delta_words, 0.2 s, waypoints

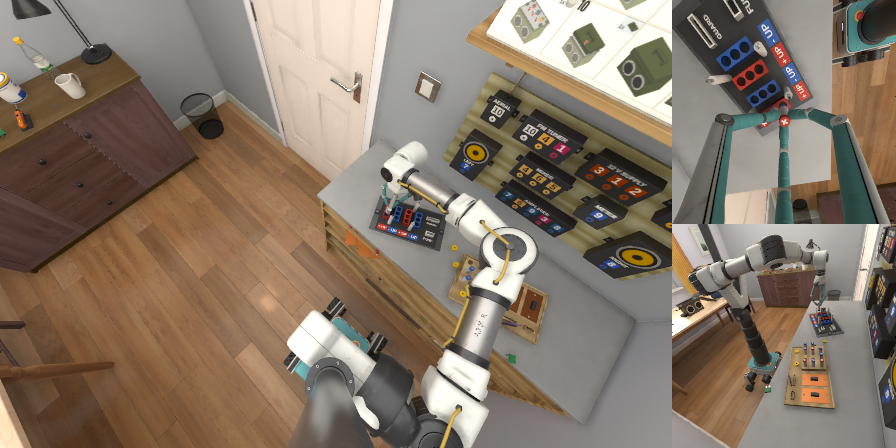R 210 934 485, -3 100 -3, -99 -4 -14, 12, tips 0 -12 199, 11 6 199, -11 6 199. Base. Camera 1045, 0 92 40, 100 0 0

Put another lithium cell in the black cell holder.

R left 1 down 9 tipaway 0 close 12t500509497i487492495m512493495 B500500500
